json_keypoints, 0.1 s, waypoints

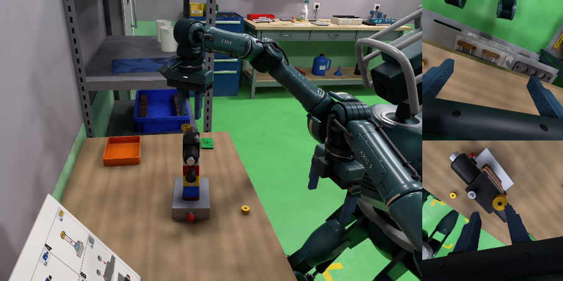R 540 -210 302, -1 0 -100, 73 -68 -1, 36. L 290 94 188, 0 0 -100, 0 100 0, 110. Base. Camera 734 556 646, -28 -83 -48, -95 30 3
{"right": {"points": [540.5, -210.1, 422.0, 519.2, -190.7, 302.2, 560.3, -229.1, 301.9]}, "left": {"points": [289.6, 94.1, 307.7, 289.6, 159.1, 187.7, 289.6, 29.1, 187.6]}, "base": [0.0, 0.0, 0.000]}

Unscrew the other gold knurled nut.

{"right": {"points": [549.5, -215.6, 426.5, 535.9, -192.0, 306.3, 563.2, -241.1, 306.7]}, "left": {"points": [290.2, 93.9, 307.6, 290.1, 158.8, 187.6, 290.1, 28.8, 187.6]}, "base": [-0.7, 0.0, 0.000]}
